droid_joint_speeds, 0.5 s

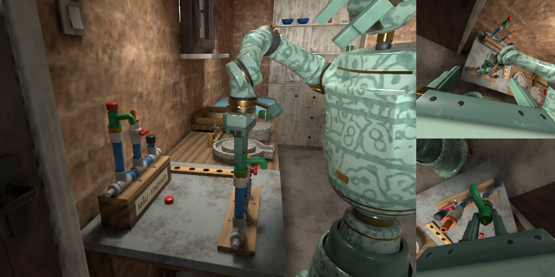R joints 128 -7 -124 70 155 -82 120, 516 51 993, 0 0 -100, 57 82 0, 27. L joints 115 61 -48 110 -109 117 9, 435 237 1285, 48 -48 -73, -32 -87 36, 110. Torso joints 277. Base. Camera 728 627 1242, -21 -93 -31, -98 22 -1

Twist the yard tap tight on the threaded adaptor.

[0.01, 0.00, 0.00, 0.00, -0.01, 0.00, 0.00, 0.59, 0.00, 0.00, 0.00, 0.00, 0.00, 0.00, 0.00, 0.00, 0.000, 0.000, 0.000, 0.000]
